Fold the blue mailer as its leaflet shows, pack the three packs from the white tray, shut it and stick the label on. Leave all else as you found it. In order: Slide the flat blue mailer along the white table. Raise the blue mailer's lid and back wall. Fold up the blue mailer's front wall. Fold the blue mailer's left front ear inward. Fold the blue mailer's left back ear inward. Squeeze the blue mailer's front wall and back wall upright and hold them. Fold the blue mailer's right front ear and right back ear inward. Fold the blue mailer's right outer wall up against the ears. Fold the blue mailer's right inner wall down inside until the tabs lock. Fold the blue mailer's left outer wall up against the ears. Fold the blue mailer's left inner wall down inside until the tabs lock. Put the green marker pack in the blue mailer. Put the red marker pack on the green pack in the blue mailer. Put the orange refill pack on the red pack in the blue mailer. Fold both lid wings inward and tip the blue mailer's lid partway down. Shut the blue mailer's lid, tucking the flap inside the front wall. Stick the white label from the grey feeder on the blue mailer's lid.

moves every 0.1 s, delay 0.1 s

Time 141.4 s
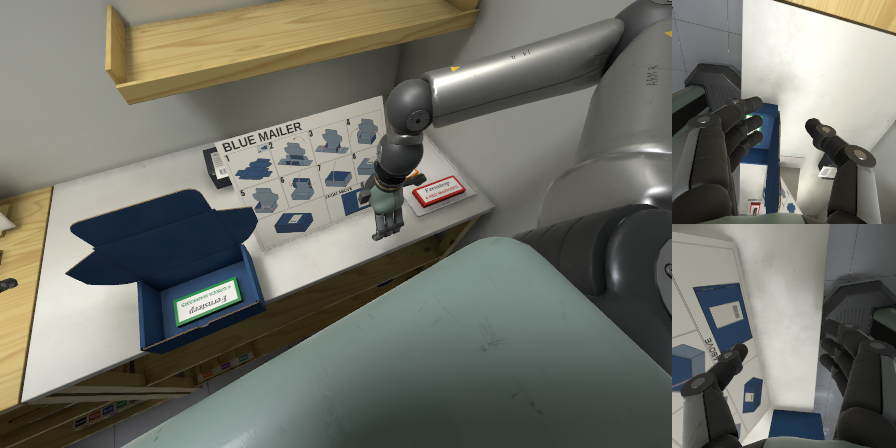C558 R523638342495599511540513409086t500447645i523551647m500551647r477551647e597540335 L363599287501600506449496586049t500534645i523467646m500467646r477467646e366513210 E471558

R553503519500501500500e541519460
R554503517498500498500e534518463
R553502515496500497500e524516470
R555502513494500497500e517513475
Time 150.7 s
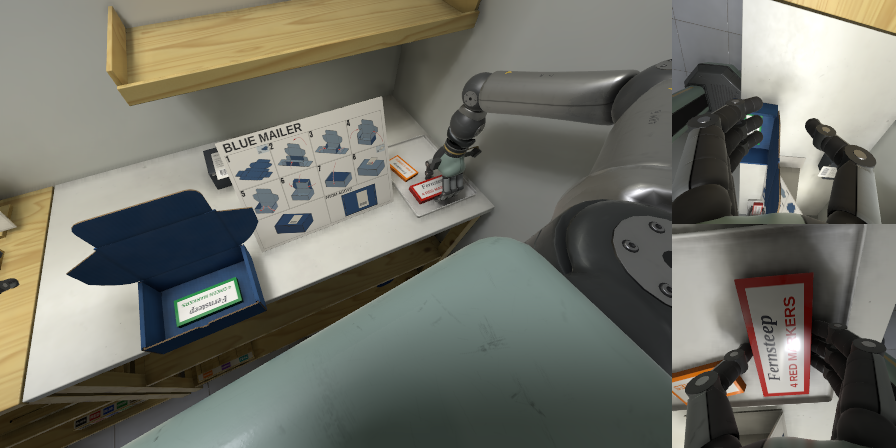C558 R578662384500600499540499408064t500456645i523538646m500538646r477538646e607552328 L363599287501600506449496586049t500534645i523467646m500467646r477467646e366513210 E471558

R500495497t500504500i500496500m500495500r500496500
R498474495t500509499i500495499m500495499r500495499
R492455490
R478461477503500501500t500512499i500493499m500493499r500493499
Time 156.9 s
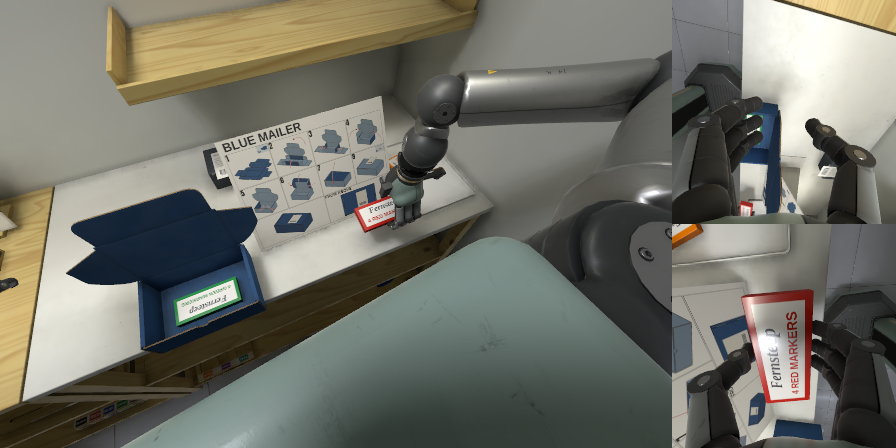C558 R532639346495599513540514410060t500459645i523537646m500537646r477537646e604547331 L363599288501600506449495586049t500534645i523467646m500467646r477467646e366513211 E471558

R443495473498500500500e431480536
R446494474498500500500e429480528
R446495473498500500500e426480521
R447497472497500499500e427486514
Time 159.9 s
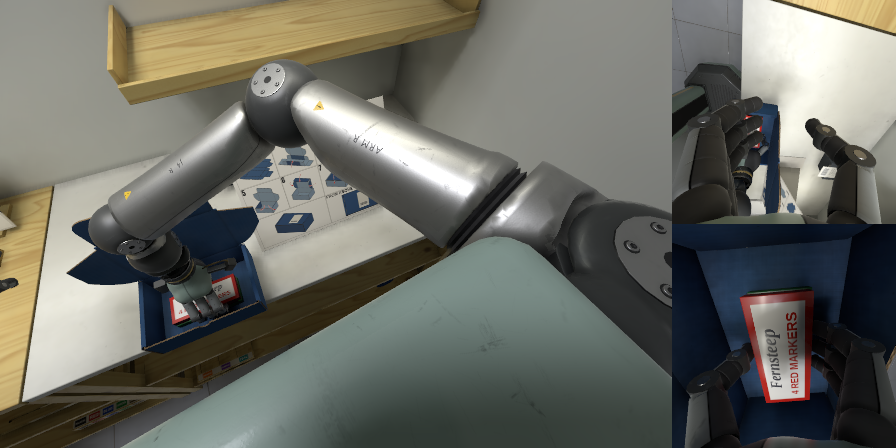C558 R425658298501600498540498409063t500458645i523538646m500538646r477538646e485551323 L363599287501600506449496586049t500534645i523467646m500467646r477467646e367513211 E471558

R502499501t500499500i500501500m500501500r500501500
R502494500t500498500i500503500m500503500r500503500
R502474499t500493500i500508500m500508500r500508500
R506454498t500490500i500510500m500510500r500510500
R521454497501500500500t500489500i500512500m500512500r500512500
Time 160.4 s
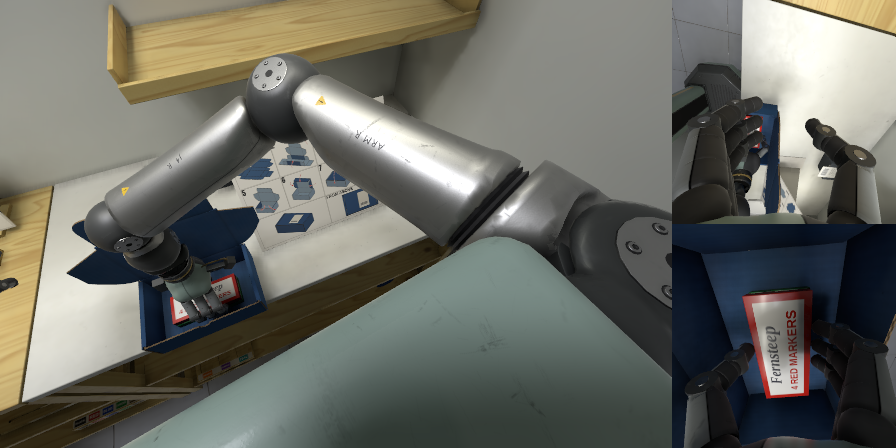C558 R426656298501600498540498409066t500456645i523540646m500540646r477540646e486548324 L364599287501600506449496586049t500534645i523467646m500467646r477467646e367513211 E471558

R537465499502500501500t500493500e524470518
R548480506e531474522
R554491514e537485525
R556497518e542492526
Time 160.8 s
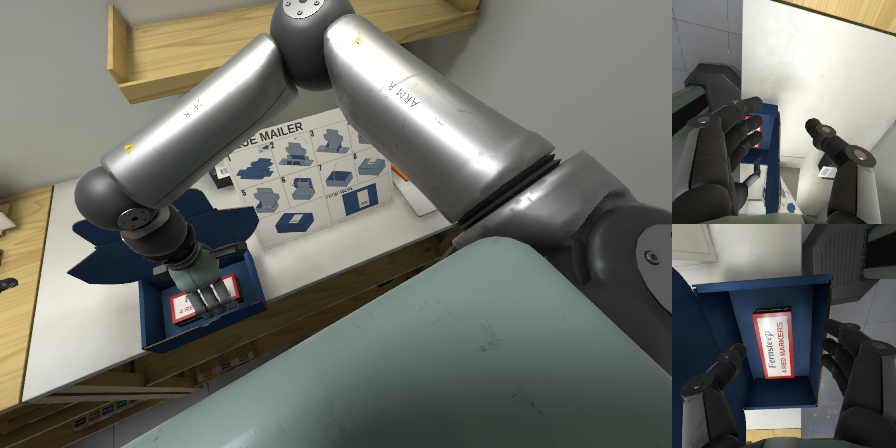C558 R439638298499600500541500409089t500446645i523552646m500552646r477552646e496535332 L364599287501600506449495586049t500534645i523467646m500467646r477467646e367513211 E471558

R555500521500500499500
R553500523
R552499525501500500500
R549498528503499501500
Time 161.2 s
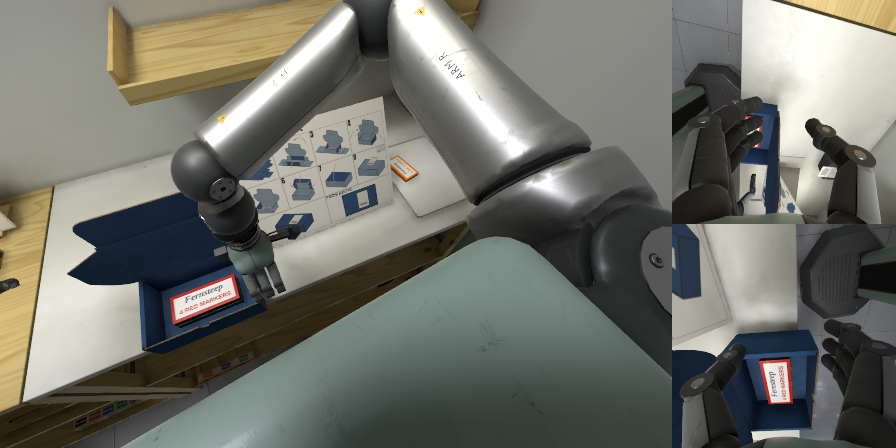C558 R462638307500600500540500409090t500446645i523553646m500553646r477553646e517533343 L363600287501600506449496586049t500534645i523467646m500467646r477467646e367513210 E471558

R548497532504499501500e553493511
R547497534504500501500e556497508
R547498534504500501500e559503505
R547499531504499501500
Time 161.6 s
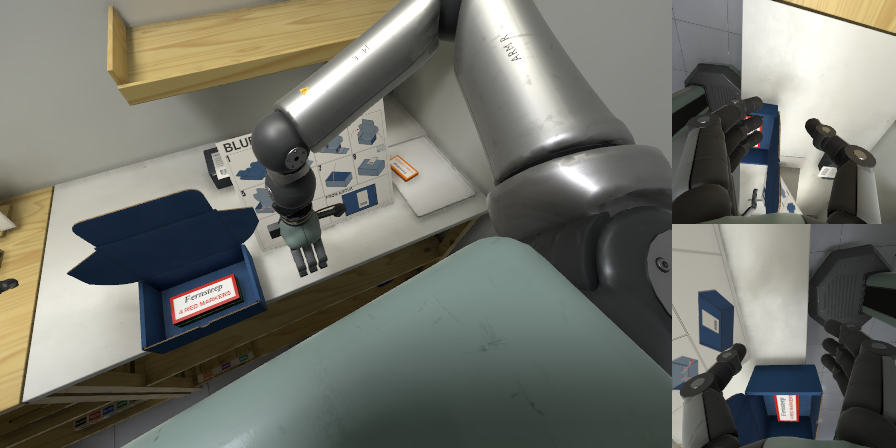C558 R483637321498600505541506409090t500446645i523553646m500553646r477553646e541531349 L363599287501600506449496586049t500534645i523467646m500467646r477467646e367513210 E471558

R550500530504499501500
R551501527503499501500
R552502523502499501500
R553503522502499500500e563509479
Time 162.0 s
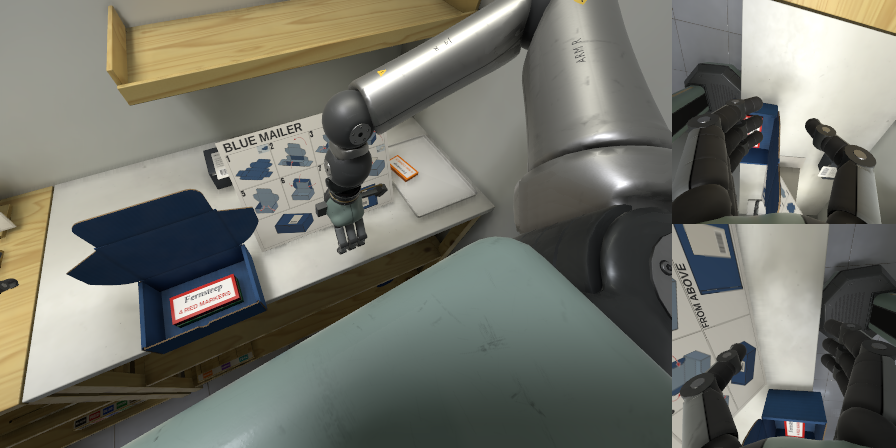C558 R504637334495599510542511410090t500445645i523553646m500553646r477553646e570533347 L363599287501600506449496586049t500534645i523467646m500467646r477467646e366513210 E471558

R553504522502498500500
R553503523502498500500
R552503522502499500500
R552504524501499499500
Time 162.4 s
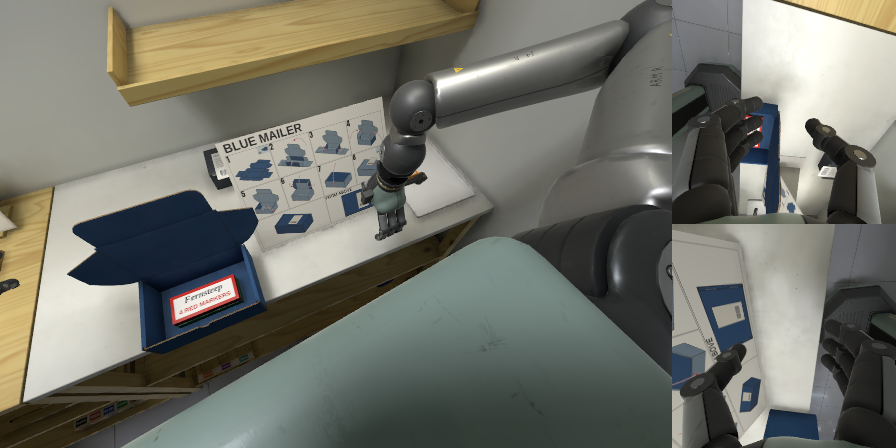C558 R527639344494599512545513411090t500445645i523553646m500553646r477553646e598540334 L363600287501600506449495586049t500534645i523467646m500467646r477467646e366513210 E471558

R549504525501498499500
R547503529499496499500
R545503533498496498500
R544503536497496497500
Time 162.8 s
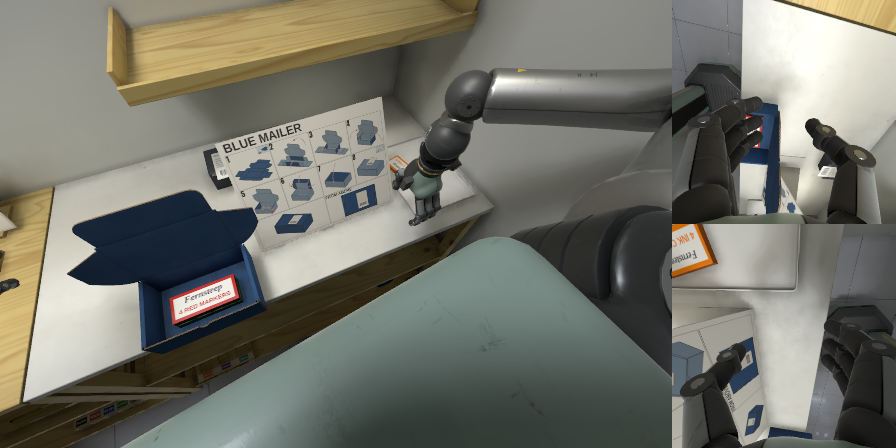C558 R549641356494599511548513413090t500445645i523553646m500553646r477553646e616548318 L363599287501600506449495586049t500534645i523467646m500467646r477467646e366513211 E471558

R539503538497495497500
R523502544497496497500
R504499550497496497500
R488498552496496497500
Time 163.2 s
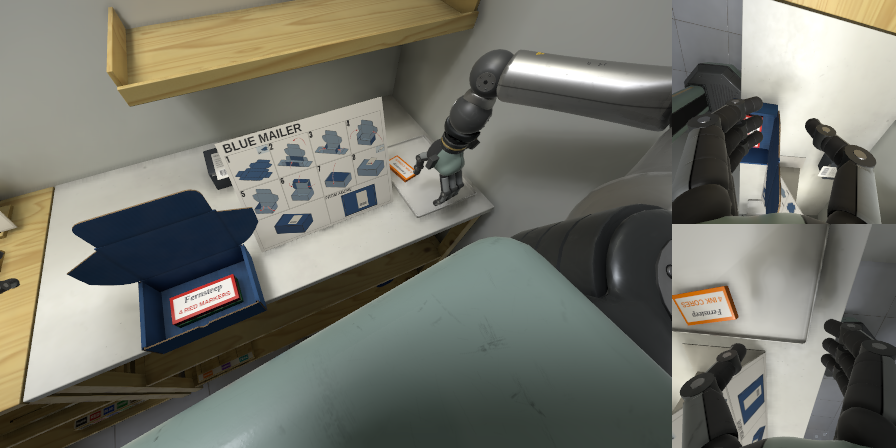C558 R565643373497600506553507416090t500445645i523553646m500553646r477553646e615548319 L363599287501600506449495586049t500534645i523467646m500467646r477467646e366513211 E471558

R479497552497497498500
R476496552497497498500
R478496548497497498500
R487497528
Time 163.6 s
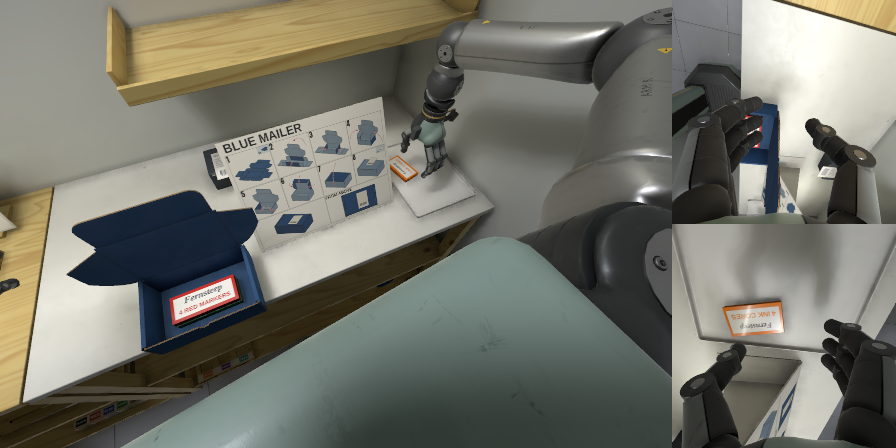C558 R558642396500600499558499419090t500445645i523553646m500553646r477553646e593543338 L363600287501600506449496586049t500534645i523467646m500467646r477467646e366513210 E471558

hold
hold
hold
hold
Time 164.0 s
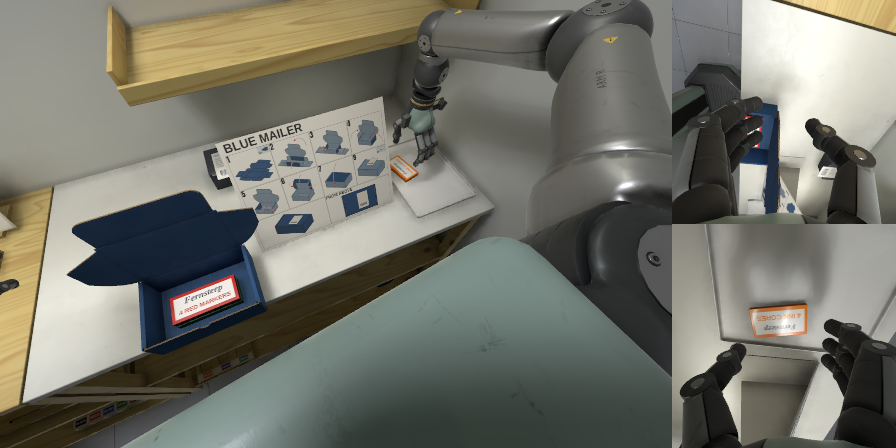C558 R555641404501600498559497419090t500445645i523553646m500553646r477553646e584543343 L363600287501600506449496586049t500534645i523467646m500467646r477467646e367513210 E471558

R499500500
R499508500t500498500i500501500m500501500r500501500
R500523501500500499500t500495500i500505500m500505500r500505500
R501534502t500492500i500508500m500508500r500508500
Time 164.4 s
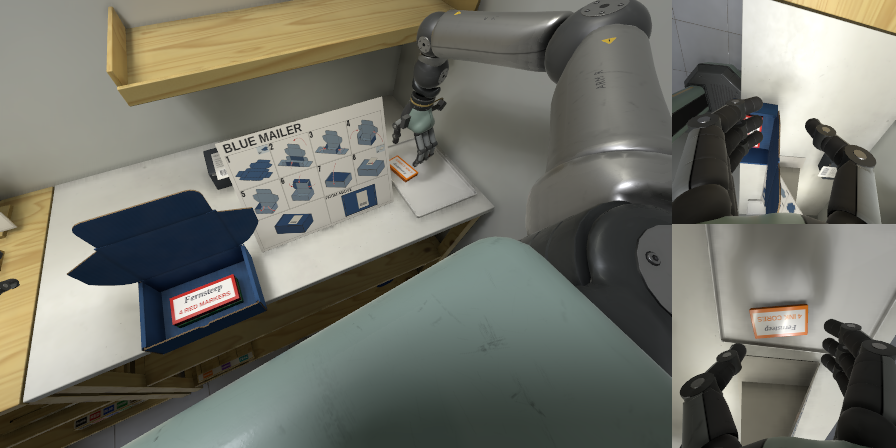C558 R555642404501600498559498419090t500445645i523553646m500553646r477553646e583544343 L363600287501600506449496586049t500534645i523467646m500467646r477467646e366513210 E471558

R501537502t500489500i500511500m500511500r500511500
R501531501t500489500i500511500m500511500r500511500
R501521500m500507500r500507500
R500513499
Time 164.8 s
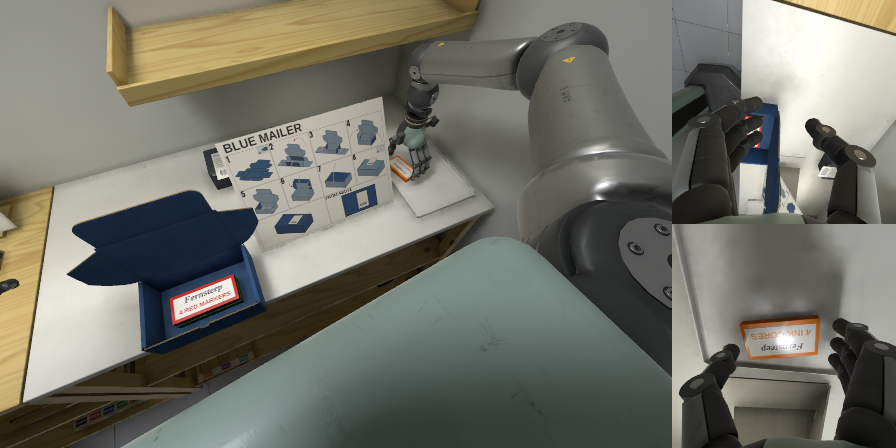C558 R555658405502600498559497419111t500435645i523564647m500564647r477564647e578551345 L363600287501600506449496586049t500534645i523467646m500467646r477467646e366513210 E471558

R500511499
R500508499
R501505498
hold
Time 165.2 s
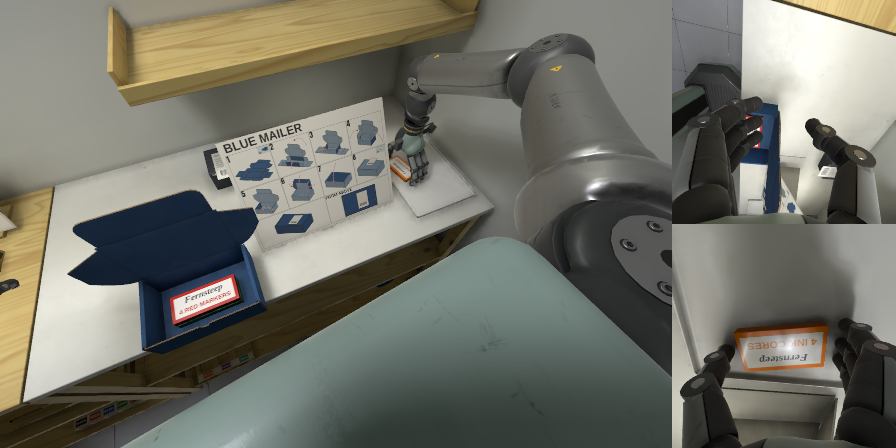C558 R555662406501600499559499419119t500431645i523568646m500567647r477567647e577554346 L363600287501600506449495586049t500534645i523467646m500467646r477467646e366513211 E471558

hold
R500503499t500505501i500496500m500496500r500496500
R500502499t500509500i500493500m500493500r500493500
Rt500512500i500490500m500490500r500489500
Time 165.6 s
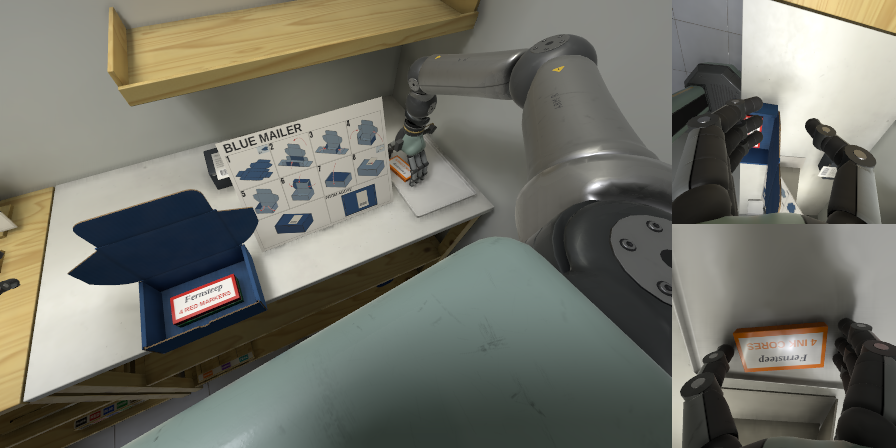C558 R555662406501600500559499419119t500431644i523567647m500567646r477567646e577554346 L363600287501600506449495586049t500534645i523467646m500467646r477467646e366513211 E471558

R501501498t500512500i500489500m500488500r500488500
Rt500511501i500488500m500488500r500488500
Rt500510501i500495500m500494500r500494500
Rt500509501i500495500m500495500r500495500
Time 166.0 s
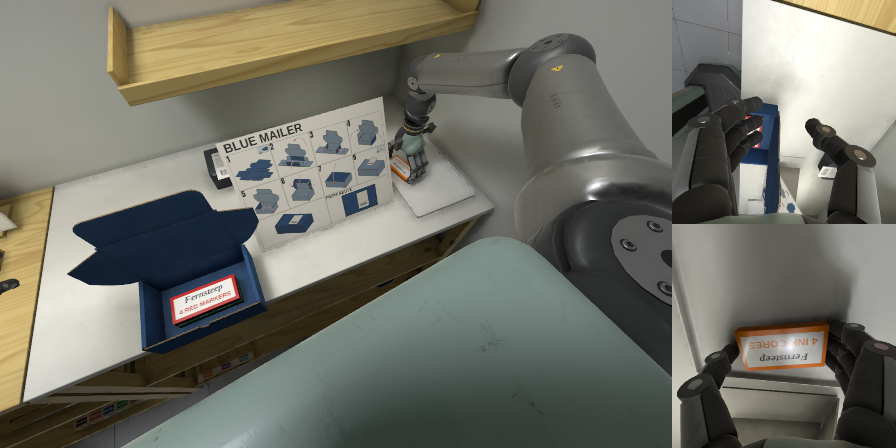C558 R555662406501600499559499419100t500438644i523555646m500555646r477555646e577554346 L363600287501600506449496586049t500534645i523467646m500467646r477467646e366513210 E471558

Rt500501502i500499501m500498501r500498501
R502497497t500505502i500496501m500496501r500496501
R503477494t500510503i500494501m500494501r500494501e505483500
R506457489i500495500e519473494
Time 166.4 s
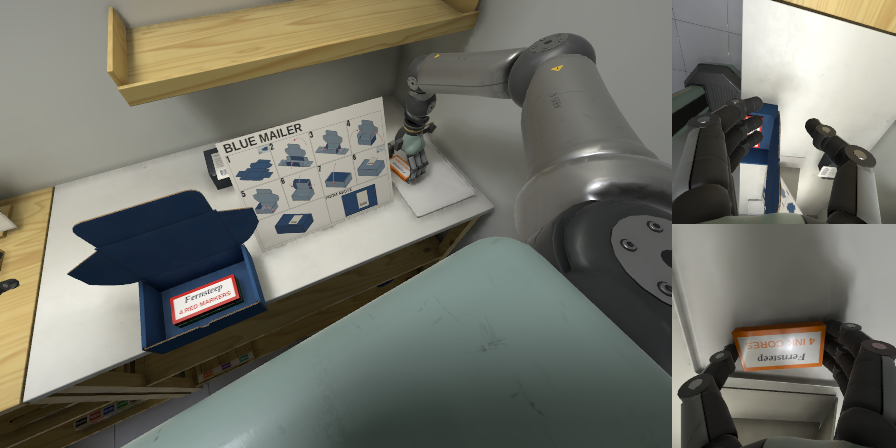C558 R555662406501600499559498419097t500438645i523553647m500553647r477553647e577554346 L363600287501600506449495586049t500534645i523467646m500467646r477467646e366513210 E471558

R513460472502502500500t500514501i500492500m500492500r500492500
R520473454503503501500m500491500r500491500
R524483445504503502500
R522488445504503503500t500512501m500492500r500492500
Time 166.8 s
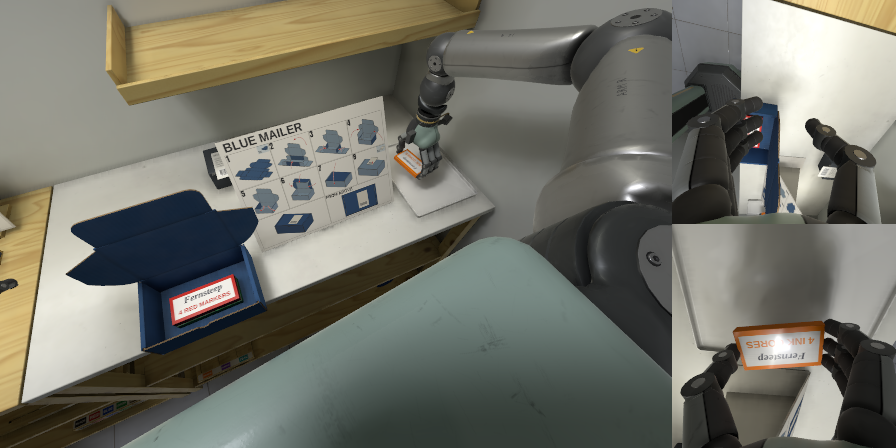C558 R560647394501600501557500418094t500440645i523552647m500551647r477551647e596544336 L363599287501600506449496586049t500534645i523467646m500467646r477467646e367513210 E471558

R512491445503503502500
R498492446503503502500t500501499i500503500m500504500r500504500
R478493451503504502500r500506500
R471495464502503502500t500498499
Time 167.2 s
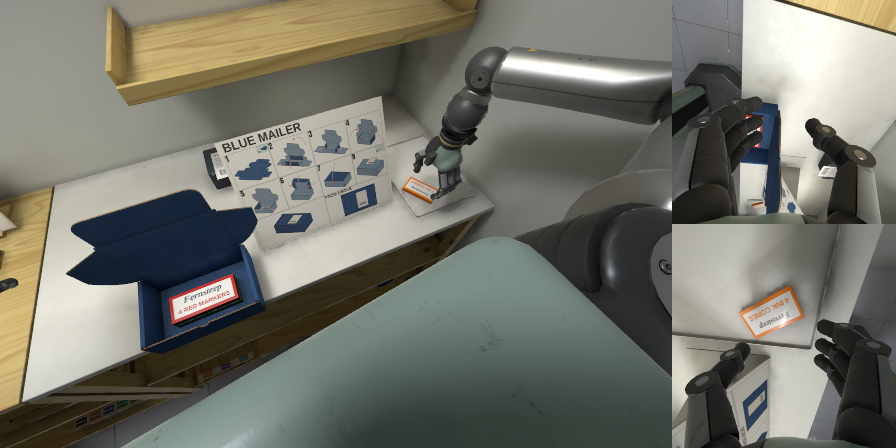C558 R564643371498600508553508416077t500450646i523546647m500545647r477545647e616549318 L363599287501600506449495586049t500534645i523467646m500467646r477467646e366513211 E471558

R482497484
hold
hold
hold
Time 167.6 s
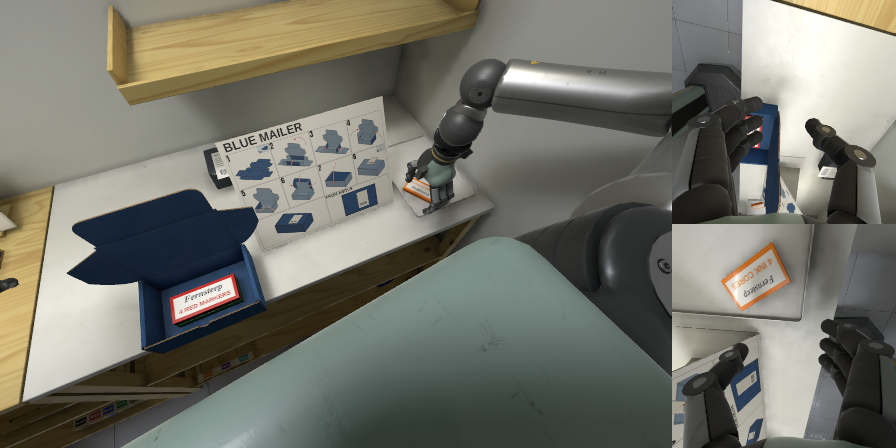C558 R557641362497599510551510414084t500448645i523550647m500550647r477550647e618549317 L363599287501600506449496586049t500534645i523467646m500467646r477467646e366513211 E471558

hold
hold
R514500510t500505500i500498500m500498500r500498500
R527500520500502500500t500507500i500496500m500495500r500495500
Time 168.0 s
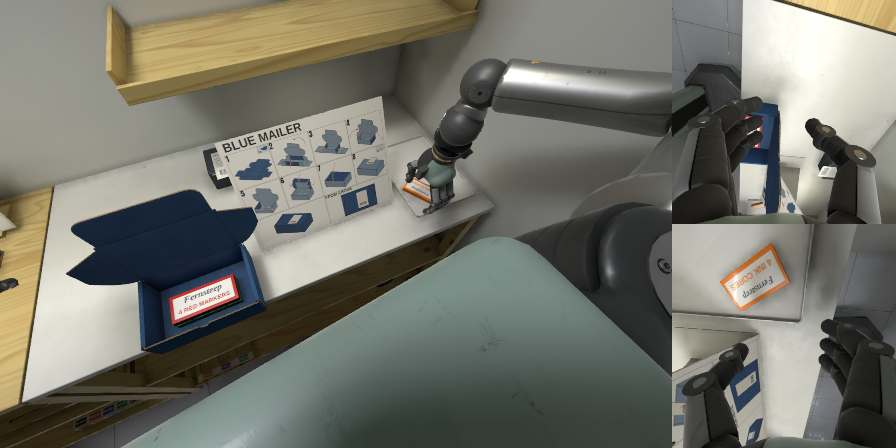C558 R557641362496599510551510414084t500448645i523550647m500550647r477550647e617549317 L363599287501600506449495586049t500534645i523467646m500467646r477467646e366513211 E471558

R523501518499510500500
R512501512498519500500t500503500i500496500m500495500r500495500
R505501509498523500500i500497500
R503500508498525500500
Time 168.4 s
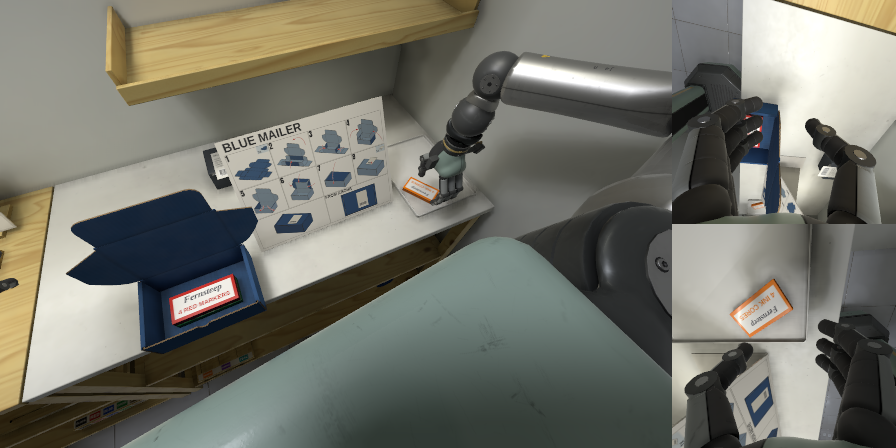C558 R565642369497600508542509410075t500454645i523547647m500546647r477546647e617550316 L363599287501600506449495586049t500534645i523467646m500467646r477467646e366513211 E471558

R503501507497525501500t500499500i500499500
R503501508497525501500t500503500i500497500m500497500r500497500
R503501508498524500500t500501500i500499500m500499500r500499500
R503502508498525500500t500503500i500498500m500498500r500498500
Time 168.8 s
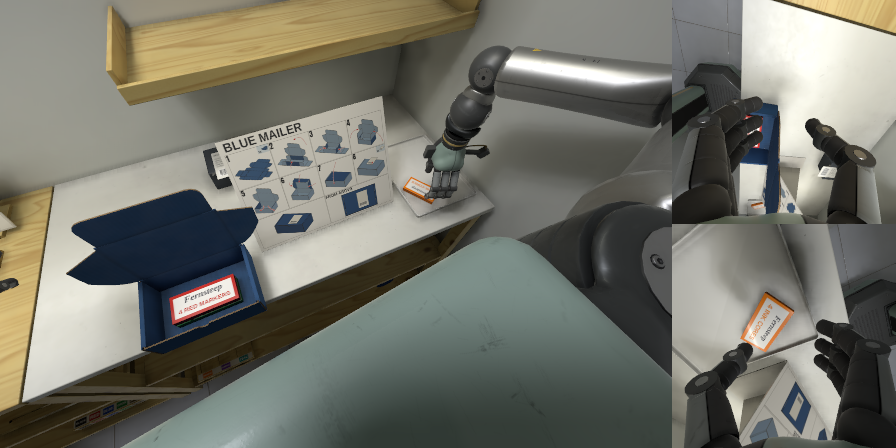C558 R567643373499600504500504400072t500454645i523544647m500543647r477543647e615549320 L363599287501600506449496586049t500534645i523467646m500467646r477467646e366513210 E471558

R503502509497525500500t500500499i500501500m500501500r500501500
R502501509497524501500
R503501509498524501500t500499500e491495510 Le500500501
R503501508498523500500
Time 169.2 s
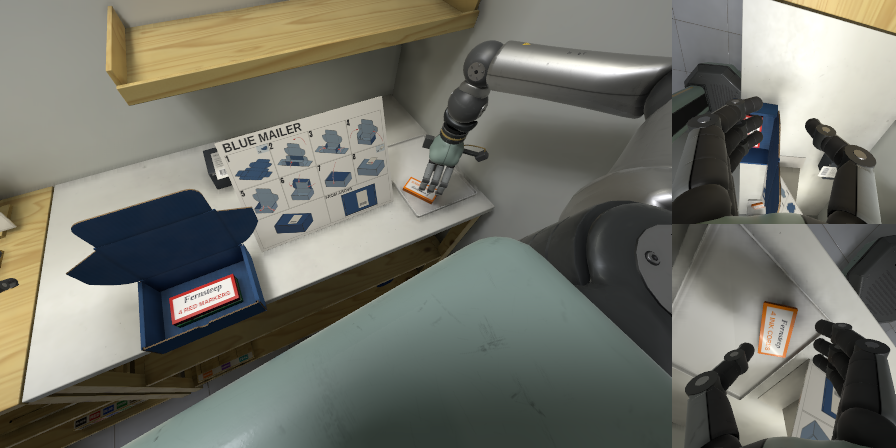C558 R568644378499600500463500407070t500455645i523543647m500543647r477543647e611548323 L363599287501600506449496586049t500534645i523467646m500467646r477467646e366513210 E471558

R502500504499514500500
R500500500
R500499499
R500499499500500500500
